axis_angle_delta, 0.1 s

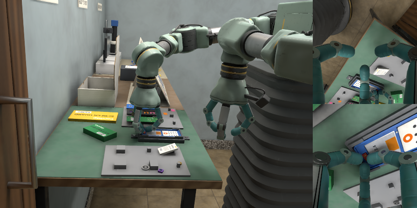R 550 15 883, 0 0 -100, -51 86 0, 9, tips 0 -13 133, 11 6 133, -10 6 133. L 358 215 965, 0 0 -100, 47 88 0, 36, tips 0 26 133, 22 -13 133, -22 -13 133. Base. Camera 599 846 1235, -10 -95 -29, -99 8 7

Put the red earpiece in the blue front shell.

right position: 0.0 0.0 0.0; gripper: 1.7; thumb: 0.0 -0.4 0.0; index: 0.3 0.2 0.0; middle: -0.3 0.2 0.0
left position: 0.0 0.0 0.0; gripper: 3.6; thumb: 0.0 0.1 0.0; index: 0.0 0.1 0.0; middle: -0.1 0.0 0.0
base: 0.0 0.0 0.0
